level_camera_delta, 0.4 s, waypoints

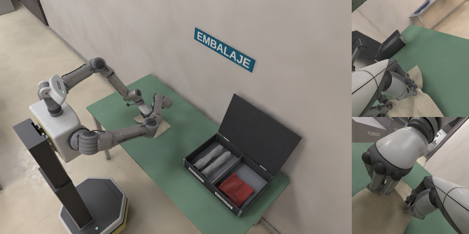R -124 1528 1402, 2 100 4, -72 -1 70, 0, tips 16 38 135, 25 54 136, 5 55 136, -11 51 132. L -195 1528 1328, 6 100 4, -71 1 70, 0, tips 17 -41 135, 26 -52 135, 7 -54 137, -11 -52 132. Base. Camera 1603, 2 75 67, 100 -2 0

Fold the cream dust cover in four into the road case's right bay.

R500489499500500500499t504532487i495482492m500489495r500500500 L500490500500500500500t504467486i495515493m499511494r500500500 B500500500
